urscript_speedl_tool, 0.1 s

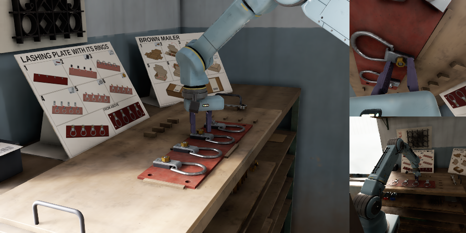R 51 319 1038, 1 100 1, -99 1 -16, 32. Base. Camera 1187, 0 26 96, 100 2 0

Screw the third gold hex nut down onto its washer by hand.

speedl(in_tool([0.033, -0.007, 0.004, -0.03, 0.05, -2.04]), a=5)
rq_move(141)
set_base([0.000, 0.000, 0.00])
